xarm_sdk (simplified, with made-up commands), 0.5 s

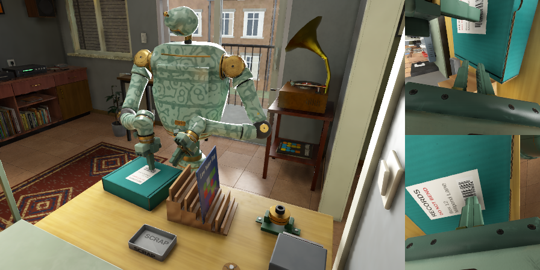R 408 -17 81, 3 11 -99, -98 20 -1, 0. L 383 79 110, 79 -26 -56, -48 32 -82, 16. Base. Camera 1243 522 662, -86 -31 -40, -34 94 1
right.set_servo_cartesian([408.0, -17.0, 81.1, -179.5, 6.5, -101.5])
right.set_gripper_position(0)
left.set_servo_cartesian([382.8, 78.6, 109.6, -124.6, 7.3, -113.1])
left.set_gripper_position(125)
base.move(0.0, 0.0, 0.0)

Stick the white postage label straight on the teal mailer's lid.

right.set_servo_cartesian([405.7, -16.2, 88.6, -179.7, 6.4, -101.5])
left.set_servo_cartesian([383.7, 78.7, 109.1, -124.7, 7.3, -113.1])
base.move(0.0, -0.1, 0.0)
